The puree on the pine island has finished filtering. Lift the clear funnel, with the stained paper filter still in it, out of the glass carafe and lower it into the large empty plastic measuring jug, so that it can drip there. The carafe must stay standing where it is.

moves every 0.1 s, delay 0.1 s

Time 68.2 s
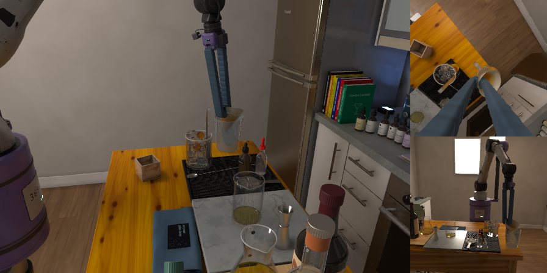C524 R520605543515599504560488579003e422446494

hold
R499501500501499500500
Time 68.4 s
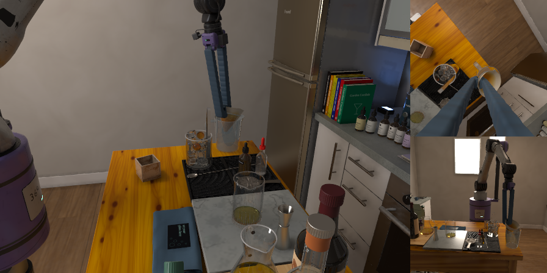C524 R520605543515599504560488579003e422446494

R500504500
R500506500
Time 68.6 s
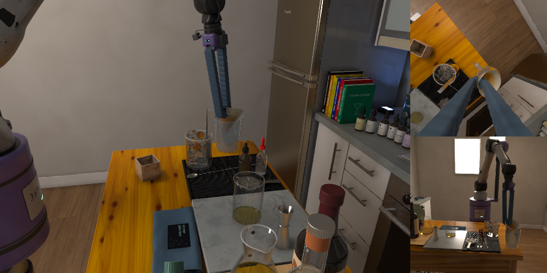C524 R520606543514599505560487579003e422447494

R499505501501500500500
R498504501502500500500
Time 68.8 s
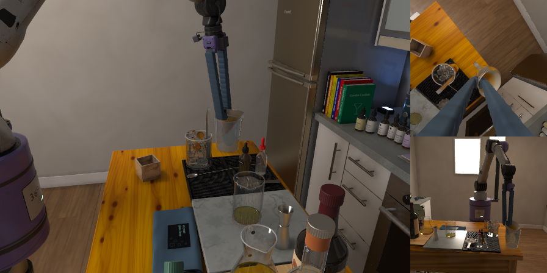C524 R520608543514599505560487579003e423447494

R498502500503500501500
R499502500503500501500
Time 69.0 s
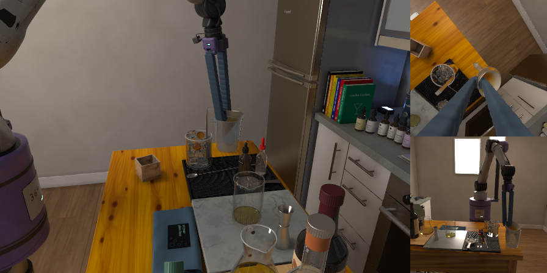C524 R520609543514599507560486579003e423447493

R499502500503500501500
R499501500502500501500
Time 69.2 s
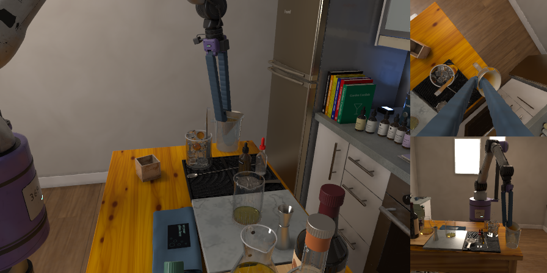C524 R520610543513599509560485579003e424448492

hold
hold
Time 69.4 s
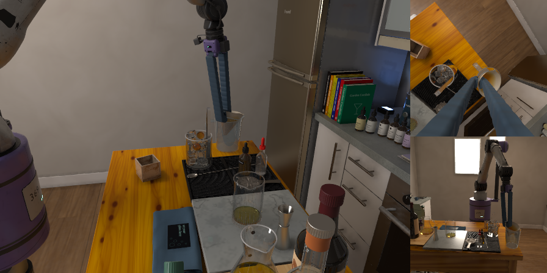C524 R520610543513599510560484579003e424448492

hold
hold
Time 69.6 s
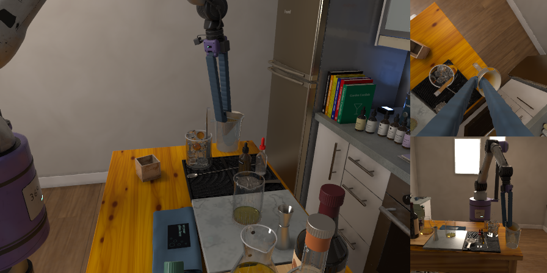C524 R520610543513599510560484579003e424448492

hold
R498500499
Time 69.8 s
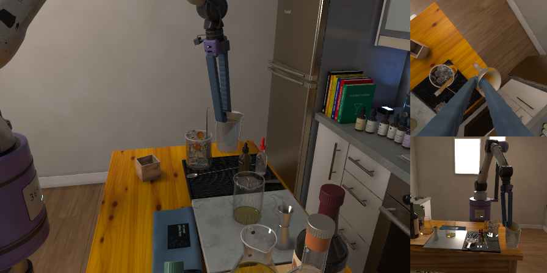C524 R520610543513599510560484579003e424448492

hold
hold
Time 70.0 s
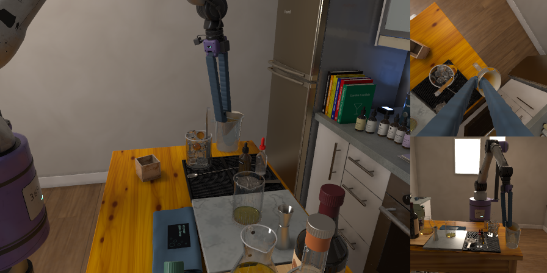C524 R520610543513599510560484579003e424447492

hold
R499500500500500501517
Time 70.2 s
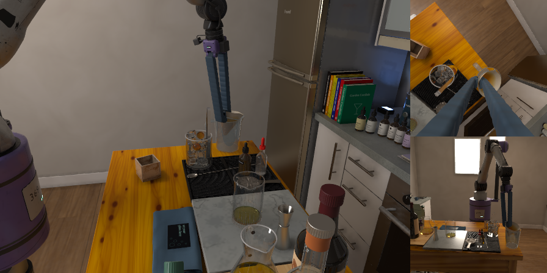C524 R520610543513599510560484579003e424447492

hold
hold
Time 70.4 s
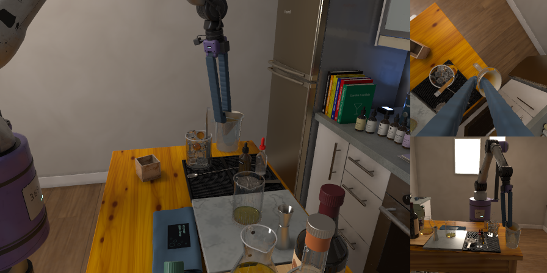C524 R520610543512599510560485579020e425448492

hold
R499497500
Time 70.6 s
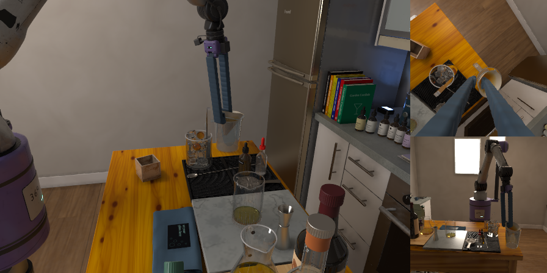C524 R520610543512599510560485579020e425448492

R499494499
R498490499
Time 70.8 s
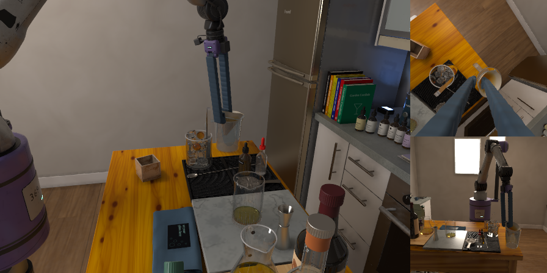C524 R520610543512599510560485579020e424448492

R496483498
R495477497500500500540
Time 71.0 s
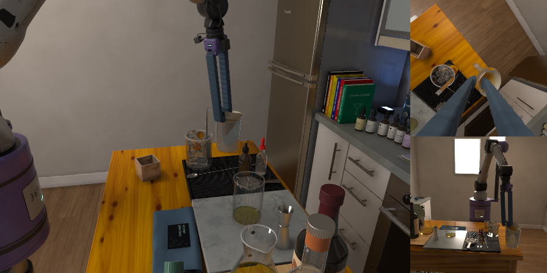C524 R520607543512599510560484579020e423446491

R493471494501500499500
R490466493501500498500
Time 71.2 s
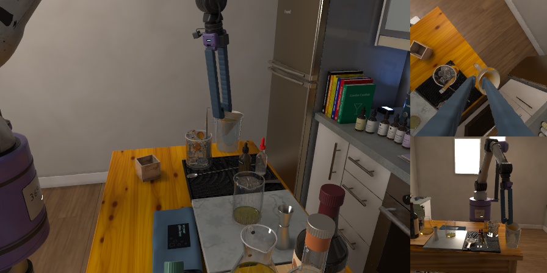C524 R519601542513599511560484578049e420443489

R484466491503500494500
R481468491505500491500
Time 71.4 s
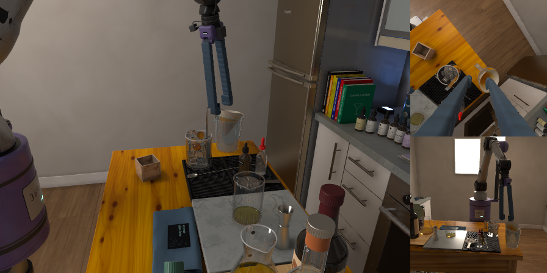C524 R516594540517598513559480578060e413437485

R479470490505500490500
R481473490504500491500
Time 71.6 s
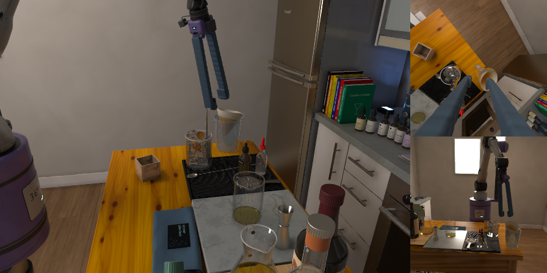C524 R511588538525595517557471577060e402429480

R485481493502500494500
R489486494501500498500
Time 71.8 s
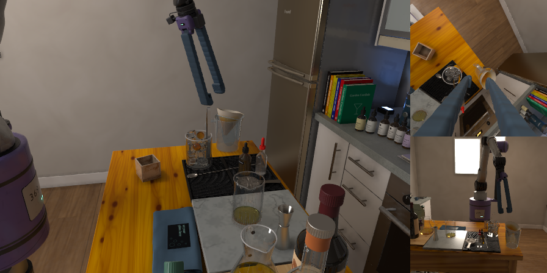C524 R508583536531593519555466576060e394425477

R494492497
hold
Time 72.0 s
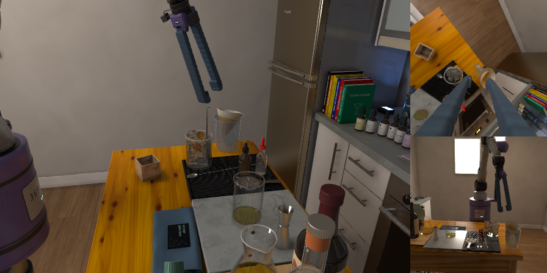C524 R506582535531593520555466576060e392424475

hold
hold
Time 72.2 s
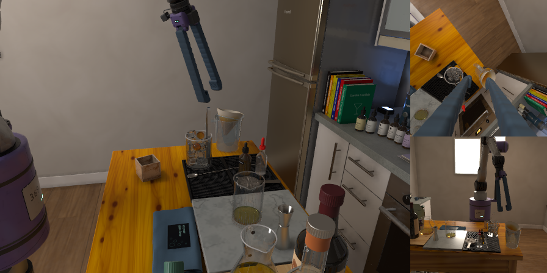C524 R507582535530593519555466576060e392424475

hold
hold
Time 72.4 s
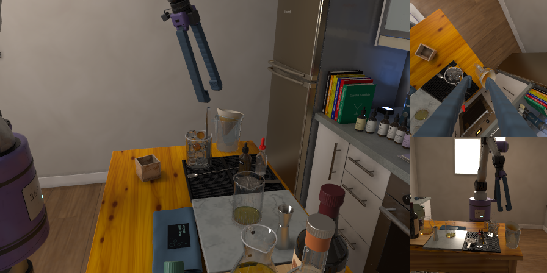C524 R507582535530593519555466576060e393424476

hold
R500498500
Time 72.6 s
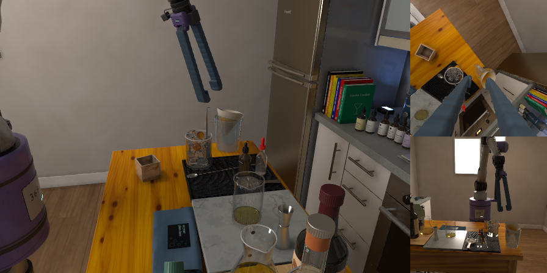C524 R507582535530593519555466576060e393424476

hold
hold
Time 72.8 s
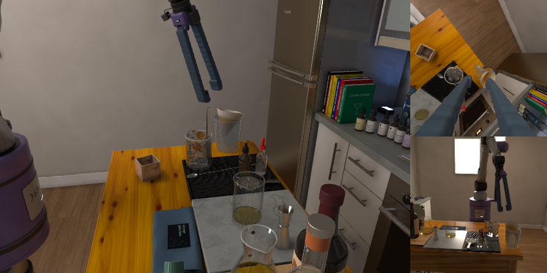C524 R507582535530593519555466576060e393424476

hold
hold
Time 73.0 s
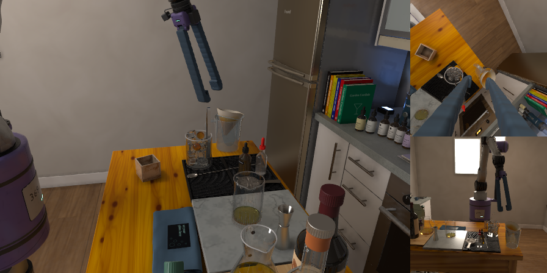C524 R507582535530593519555466576060e393424476

hold
hold
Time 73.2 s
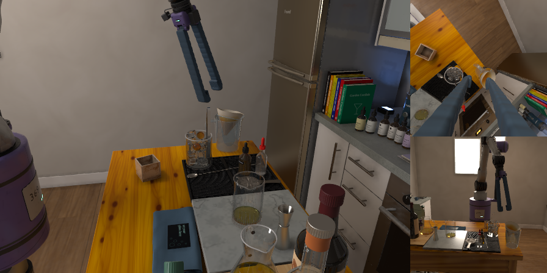C524 R507582535530593519555466576060e393424476

hold
hold
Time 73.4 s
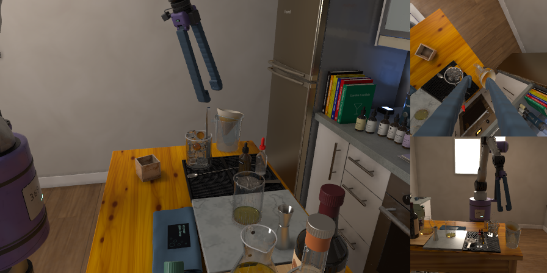C524 R507582535530593519555466576060e393424476

hold
hold
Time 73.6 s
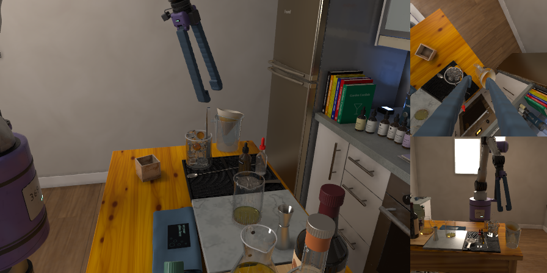C524 R507582535530593519555466576060e393424476

hold
hold
